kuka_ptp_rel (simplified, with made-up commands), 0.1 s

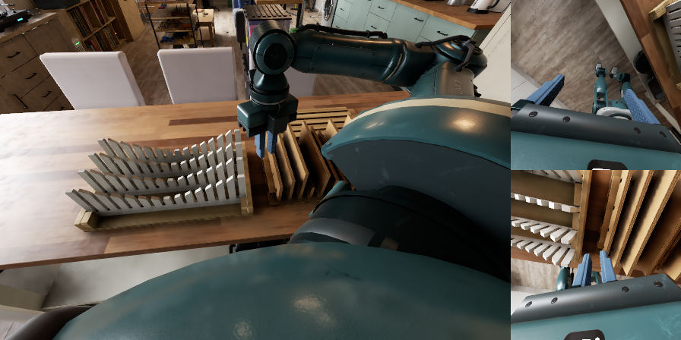R joints 83 84 -73 135 97 -98 66, 304 -315 150, 0 0 -100, -26 -97 0, 17. L joints 125 63 -90 123 121 -106 65, 318 243 295, 0 -1 -100, 0 -100 1, 110. Torso joints 456. Base. Head -46 49. Camera 84 -56 466, 46 -47 -75, -72 -70 0

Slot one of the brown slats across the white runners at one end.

R: PTP_REL {A1 -0.23, A2 3.41, A3 0.28, A4 0.22, A5 0.33, A6 0.38, A7 1.06}
